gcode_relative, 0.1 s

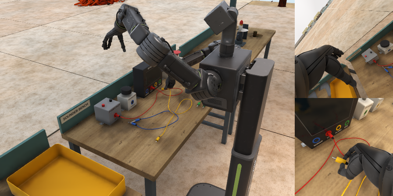R 521 -267 83, 21 47 -86, 34 -86 -39, 4, tips 15 27 90, 15 49 91, 5 38 53, -9 36 47, -18 35 43. L 531 203 535, 0 1 -100, -100 0 0, 81, tips 13 10 103, 18 -89 104, 3 -90 105, -11 -90 102, -24 -88 86. Base. Camera -259 1159 973, 47 -72 -50, -85 -53 -3

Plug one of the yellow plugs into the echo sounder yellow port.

T1 G91 G1 X-0.5 Y0.6 Z0.5 A0.0 B0.0 C0.0 S0.0
T2 G91 G1 X-0.8 Y0.9 Z0.1
M100 (base) 0.7 -2.3 -0.4
